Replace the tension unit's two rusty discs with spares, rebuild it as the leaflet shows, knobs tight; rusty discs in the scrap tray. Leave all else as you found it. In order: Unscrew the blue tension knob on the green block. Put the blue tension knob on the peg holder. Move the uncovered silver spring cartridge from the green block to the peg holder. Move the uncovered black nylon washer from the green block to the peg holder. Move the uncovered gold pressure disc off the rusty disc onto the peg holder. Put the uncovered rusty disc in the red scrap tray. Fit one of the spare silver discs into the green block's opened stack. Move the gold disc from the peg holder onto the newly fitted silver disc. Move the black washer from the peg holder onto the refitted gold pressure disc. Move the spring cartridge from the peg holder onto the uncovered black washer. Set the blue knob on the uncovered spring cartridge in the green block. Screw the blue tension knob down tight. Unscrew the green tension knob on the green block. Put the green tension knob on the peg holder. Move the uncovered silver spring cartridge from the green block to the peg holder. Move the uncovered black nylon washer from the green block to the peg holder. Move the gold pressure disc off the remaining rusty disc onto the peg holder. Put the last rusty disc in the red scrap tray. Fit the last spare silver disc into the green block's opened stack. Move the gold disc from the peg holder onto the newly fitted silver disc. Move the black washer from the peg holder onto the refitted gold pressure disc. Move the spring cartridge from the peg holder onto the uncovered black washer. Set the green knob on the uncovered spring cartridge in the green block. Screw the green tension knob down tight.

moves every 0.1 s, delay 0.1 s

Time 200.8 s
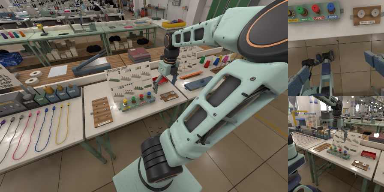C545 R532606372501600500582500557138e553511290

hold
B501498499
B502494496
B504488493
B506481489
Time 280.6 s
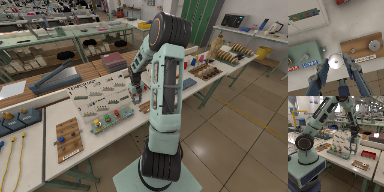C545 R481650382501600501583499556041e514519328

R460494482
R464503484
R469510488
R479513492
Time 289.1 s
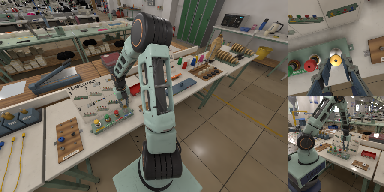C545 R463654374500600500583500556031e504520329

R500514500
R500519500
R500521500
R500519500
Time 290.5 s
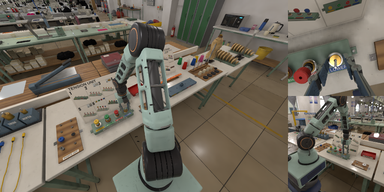C545 R463665374500600500583500556041e501526335

R500489499
R499478499
R495468497
R489465494
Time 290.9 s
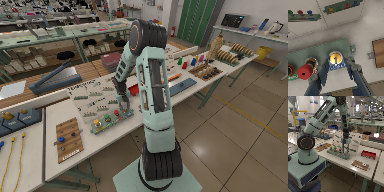C545 R462660373500600500583500556041e503523332

R480468489
R470474484500500500493e493491486
R460482480
R455488477
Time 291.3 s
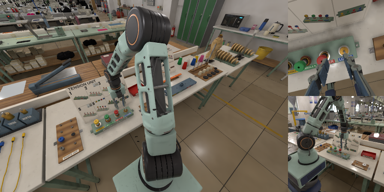C545 R454646369500600500583500556040e502517324

R451493475
R451497474
R450500474
R450503474
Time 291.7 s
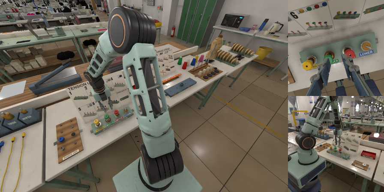C545 R431642356500600500583499556034e488518321

R451506474
R451508474
R451512474e469518502
R453516475
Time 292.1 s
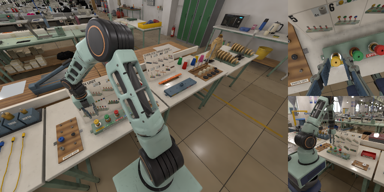C545 R411645346501600500583499556034e477522320

R454521476
R456525476
R458529478
R461531480
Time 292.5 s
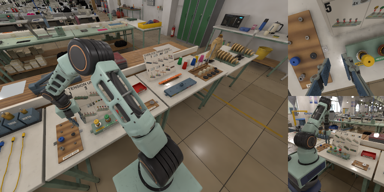C545 R389655334501600500583499556034e457537319

R467532483
R473529486
R484523492
R494517498
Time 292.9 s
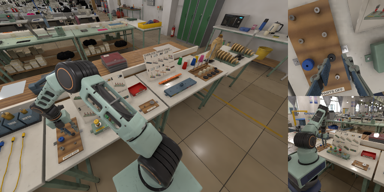C545 R377667327501600500583499556034e448547317

R499508501
R500502500
hold
hold
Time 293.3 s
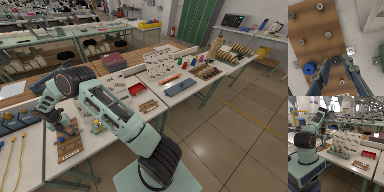C545 R375672327501600500583499556034e445550317

R500500500499500500488
hold
hold
hold
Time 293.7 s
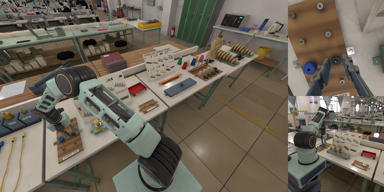C545 R375672327501600500583500556024e446550317

R500498500
R500489500
R502479501
R512473506
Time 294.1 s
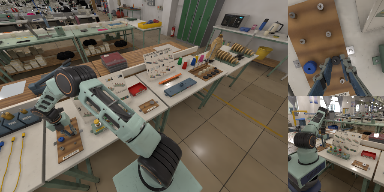C545 R375670327500600500583500556024e446549317

R522471512e524474506
R531472517e530472509
R537473520500500500500e533471507
R542475522e535472505
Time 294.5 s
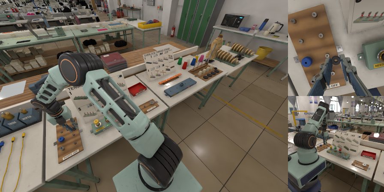C545 R386656333500600500583500556024e460534320

R545477523e536475505
R546482525
R547486526
R549490526
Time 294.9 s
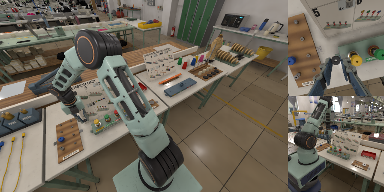C545 R406647343499600500583501556024e476524321

R549493526
R550497527
R550499527
R549501526
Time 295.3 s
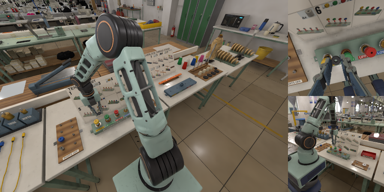C545 R427644355499600500583501556024e489518322

R549503525500500499500e526496505
R547506525e524499507
R546509525e522501508
R541513522e517504510
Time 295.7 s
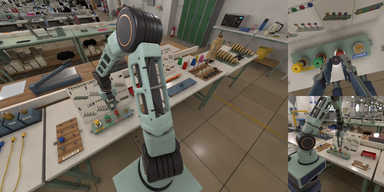C545 R448646366499600500583501556024e501517324

R533516518e513506510
R524514513501500499500e508506509
R515511508
R506505504
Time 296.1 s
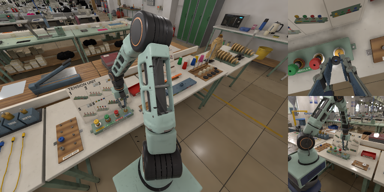C545 R461652373500600500583500556024e505520328

hold
hold
R500500499
R500501499
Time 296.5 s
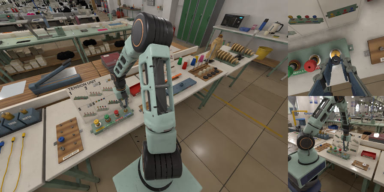C545 R462653374500600500583500556024e505520329

R500506500
R500513500
R500519500
R500521500
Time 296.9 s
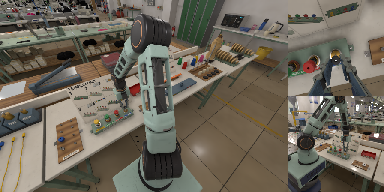C545 R462657374500600500583500556024e503523331

R500517500
R500512500
R500506500
hold
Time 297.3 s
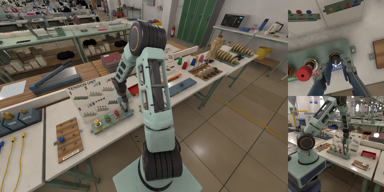C545 R462663374500600500583500556024e502525334

hold
R500501500500500500510
hold
hold
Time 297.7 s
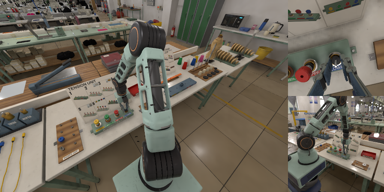C545 R462664374500600500583500556030e502525334

hold
R500494500
R500483500
R497472497
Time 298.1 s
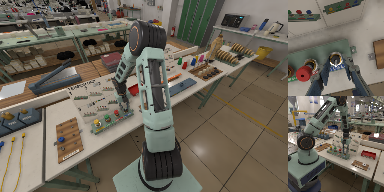C545 R462660374500600500583500556034e503524332

R492464493
R481464486
R470471477
R462481471499500500494
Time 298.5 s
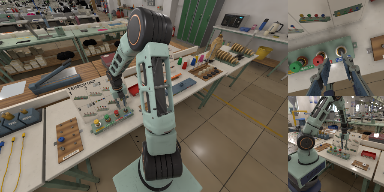C545 R455646368500600501583500556034e502516323

R457490467e483497490
R455498466e480501495
R456502467
R455504466
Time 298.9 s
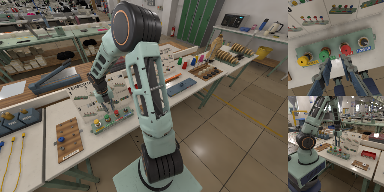C545 R438643355500600500583500556028e495515319

R455506466
R456506467
R456507466
R456507467
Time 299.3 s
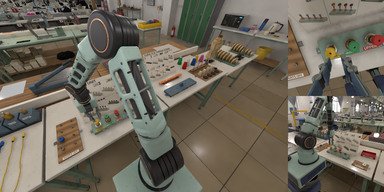C545 R416646338501600500583499556028e479519317

R456508466
R456509466e470515496
R457510467
R456511466
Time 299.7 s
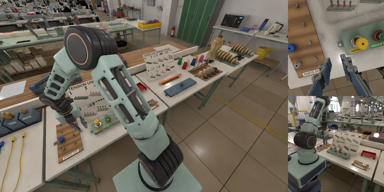C545 R399650325501600500583499556028e469524315

R455512466
R457514467
R458518469
R464524473
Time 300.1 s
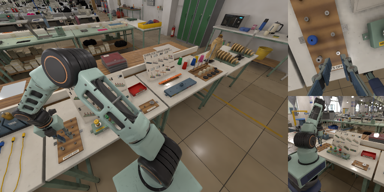C545 R378657308501600500583499556028e449537308

R475530481
R486528490
R494522496
R499513500e498508505
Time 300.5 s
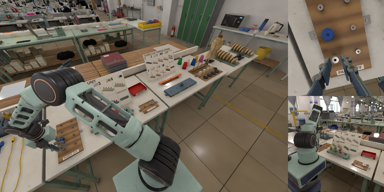C545 R371669303501600500583499556028e441546305

R500505501e502502505
hold
hold
hold
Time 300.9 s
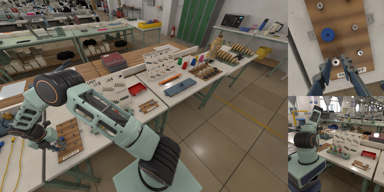C545 R371670303500600500583500556028e441547307

R500500500500500500487
hold
hold
hold
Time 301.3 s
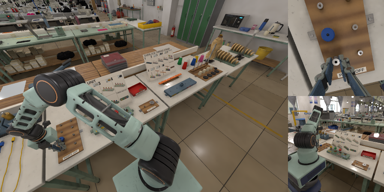C545 R370670303500600500583500556018e441547307

R501494500
R501483500
R505474504
R513471510
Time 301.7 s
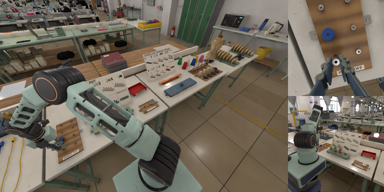C545 R371663303500600501583500556018e444543306

R524472519
R535476527
R541480531
R542484532
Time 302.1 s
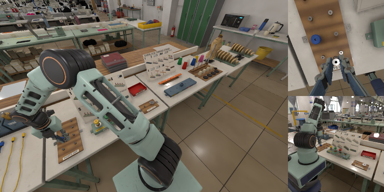C545 R385653314499600500583500556018e457530310

R543486533
R543488534e535483512
R544490534
R545491534
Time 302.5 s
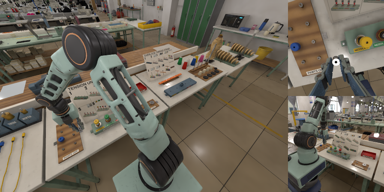C545 R402647327499600500583500556018e468523314

R545492534
R544494534
R544495534
R544496534
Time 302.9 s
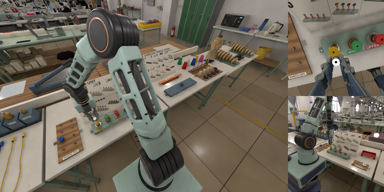C545 R424644344499600500583501556018e486516317

R545498534e527495507
R545499534e526497508
R545501534e524499508
R544504534
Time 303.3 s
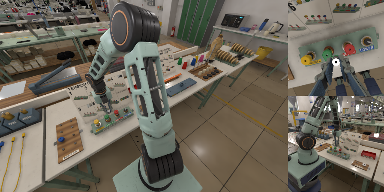C545 R443643359499600500583501556018e497515320

R542509533
R540515531
R532517524
R519513514
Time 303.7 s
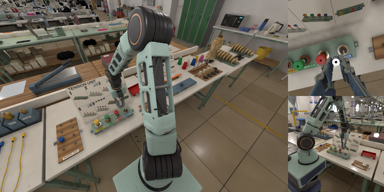C545 R459648371499600499583501556018e503517325

R509507507
R503503503
hold
hold
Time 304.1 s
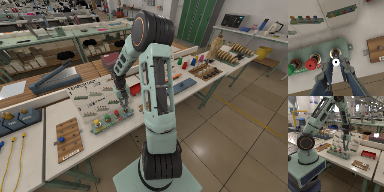C545 R463651374500600500583500556018e505519328

hold
hold
R500505500
R500511499
R500517500
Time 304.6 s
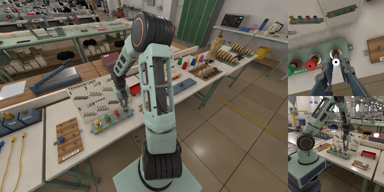C545 R462653374500600500583500556018e505520329

R501519500
R500516500
R500511500
R500505500
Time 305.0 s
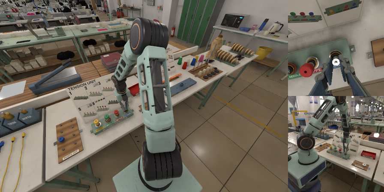C545 R462660374500600500583500556018e503523332

hold
hold
R500500500500500500510
hold
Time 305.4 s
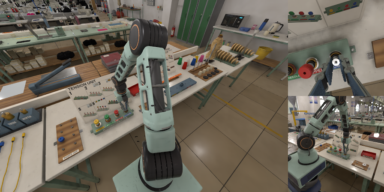C545 R462660374500600500583500556018e503524332

hold
hold
R500494500
R500484500
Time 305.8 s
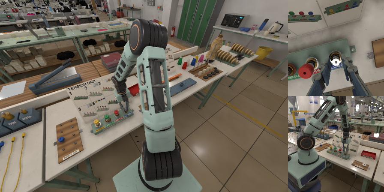C545 R462660374500600500583500556028e503523332

R496475497
R487472492
R475476486e495490487
R464482481e488494490
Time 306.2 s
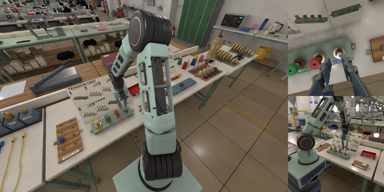C545 R457648370500600500583500556029e503518325

R456489477500500500512e480498492
R451494473e476501494
R452497473
R451500473
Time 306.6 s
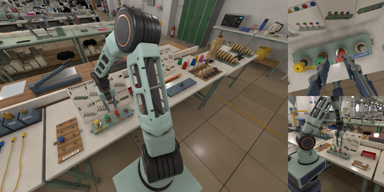C545 R439645361500600500583500556041e496517323

R450501473
R451502473
R451504473
R451505473
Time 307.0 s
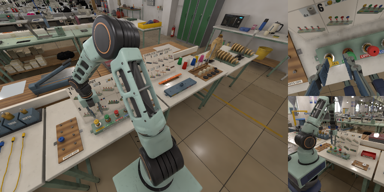C545 R415646347500600500583499556041e479522321

R452506473
R452508473e469519498
R451510474
R451511474
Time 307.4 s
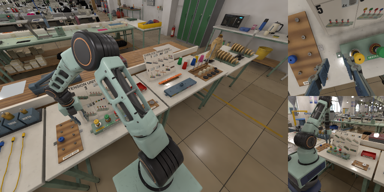C545 R394649335501600500583499556041e464530319

R452513473
R453515474
R455518475
R456521476
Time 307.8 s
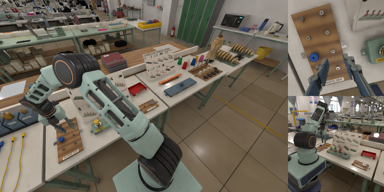C545 R373656324501600500583499556041e448543314

R464523481500500501500
R474526486
R486525493
R495521497
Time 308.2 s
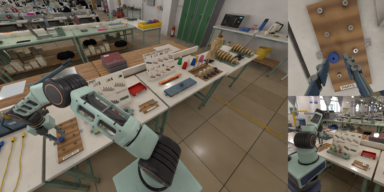C545 R361667317501600500583499556041e438556310

R499512500
R500505500
hold
hold
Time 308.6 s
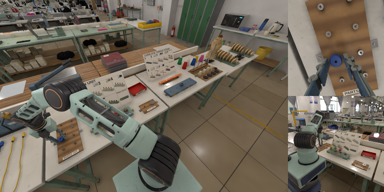C545 R361670317500600500583500556041e437558310

hold
R500500501
R500500501500500500485
hold
hold
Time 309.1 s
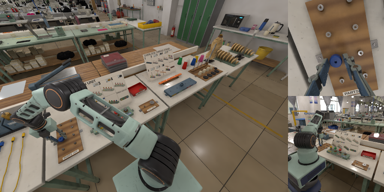C545 R361670317500600500583500556032e437557310

hold
R500498500500499500500
R500489500500493500500
R502479501500485500500
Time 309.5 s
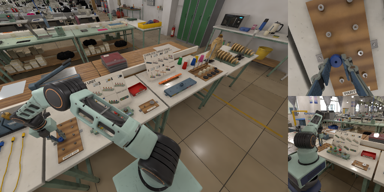C545 R361668317500600500580500559031e438556310

R511473505500476500500e515482512
R521473510500470500500e523476518
R533475517500467499500e530472521
R542478521500466499500
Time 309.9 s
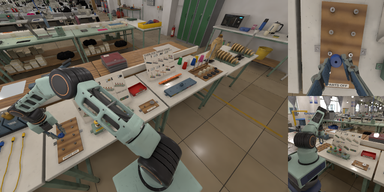C545 R369657322499600501549500587031e448546317

R547481523500466499500
R549483524500466499500
R549485524500467498500
R548488524500467498500
